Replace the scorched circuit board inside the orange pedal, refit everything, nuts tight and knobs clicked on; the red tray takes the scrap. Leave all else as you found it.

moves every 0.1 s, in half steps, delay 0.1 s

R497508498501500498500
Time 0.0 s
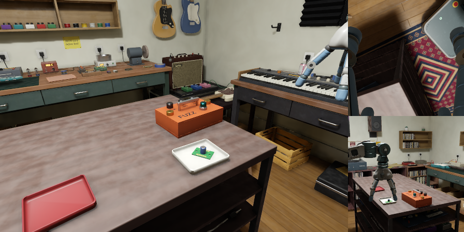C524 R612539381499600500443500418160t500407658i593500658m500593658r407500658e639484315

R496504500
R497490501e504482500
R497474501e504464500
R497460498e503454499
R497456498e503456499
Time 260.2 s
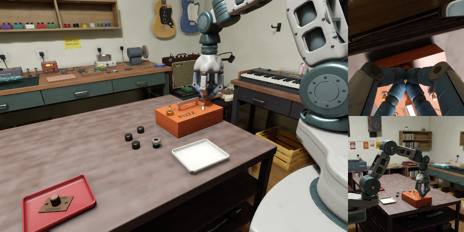C524 R532563438500600500455500411005t500488656i512500656m500512656r487500656e570475381

R500516500500422500500
R500514500500488500500
R501512498500564500500
R500512500500612500500
R500512500500626500500
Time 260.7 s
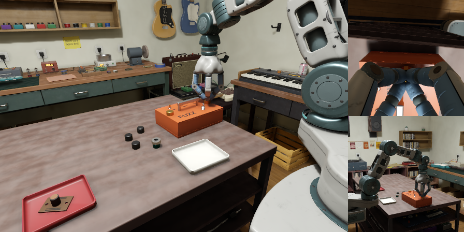C524 R532563438500600501477501403004t500488656i512500656m500512656r487500656e570476381

R500512500498628499500
R500512500497626501500
R499512497497626501500e497500501
R499512497500628500500e496500500
R499512497498626499500
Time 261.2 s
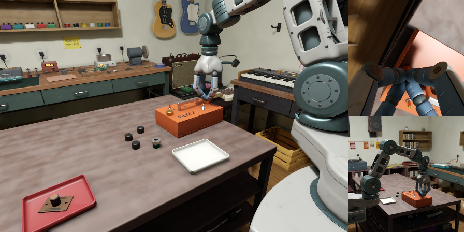C524 R532564438500600501402500478004t500488656i512500656m500511656r487500656e569474381

R498512499498626499500
R498512499497626501500
R498512499500628500500
R497512498500626500500
R497512498500626500500
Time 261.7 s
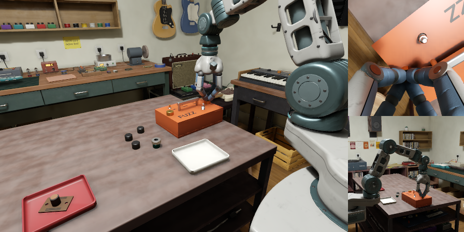C524 R532564438500600500438500579004t500488656i512500656m500511656r487500656e566473380

R498512499500626500500
R497512501500628500500
R497512501500628500500
R497512501500626500500e489498498
R497512501500626500500
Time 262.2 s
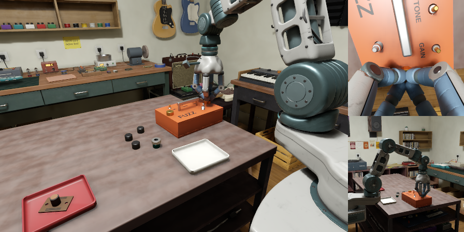C524 R532564438500600500544500590004t500488656i512500656m500511656r487500656e562472378

R497512501500626500500
R497512501500626500500
R497512501500626500500
R499512502500628500500
R499512502501628498500
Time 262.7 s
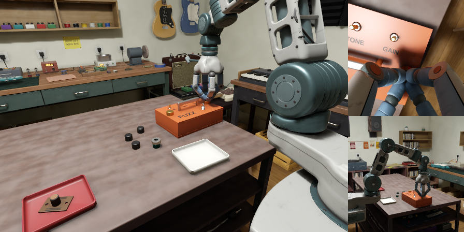C524 R532564438500600500599500512004t500488656i512500656m500511656r487500656e559472377

R499512502501626498500
R500512500500624500500
R500512500500592500500
R500512500498544499500
hold
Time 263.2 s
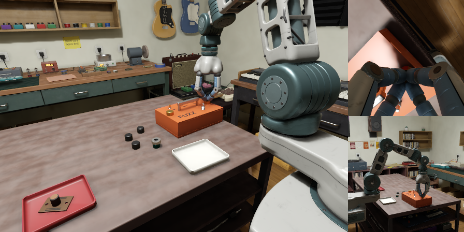C524 R532564438500600501561501421004t500488656i512500656m500511656r487500656e555472375

hold
R500504500500476500500e510500503
R500498500500444500500
R500496500500412500500
R500498500500390500500
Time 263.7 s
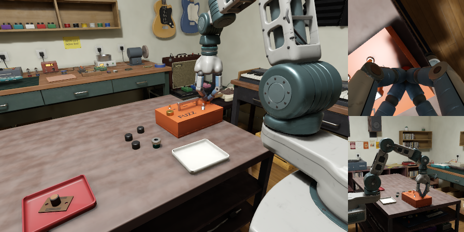C524 R532563438500600500577500436005t500488656i512500656m500512656r487500656e556472375

R500502500500382500500
R500502500500422500500
hold
R501502498500496500500
hold
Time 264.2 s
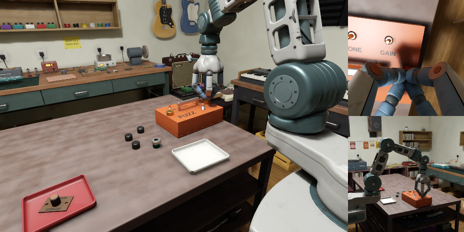C524 R532563438500600500600500496005t500488656i512500656m500512656r487500656e558472376

hold
hold
R500502500500478500500
R500502500500450500500
R500502500500416500500
